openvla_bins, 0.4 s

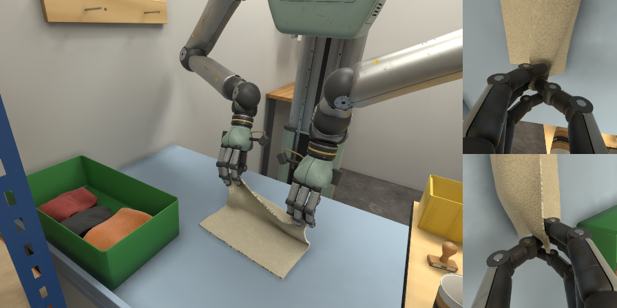R 2 70 767, -17 98 -3, -60 -13 -79, 0, tips 0 -1 142, 23 -2 143, 0 14 148, -23 -3 143. L 163 144 639, -19 95 26, 65 -8 76, 0, tips 0 2 142, 23 1 143, 0 -13 149, -23 2 144. Base. Camera 506, 5 -90 -44

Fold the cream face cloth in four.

115 149 120 135 129 130 0 128 128 128 128 128 128 128 128 128 128 128 128 115 148 120 129 119 127 0 128 128 128 128 128 128 128 128 128 128 128 128 128 128 128
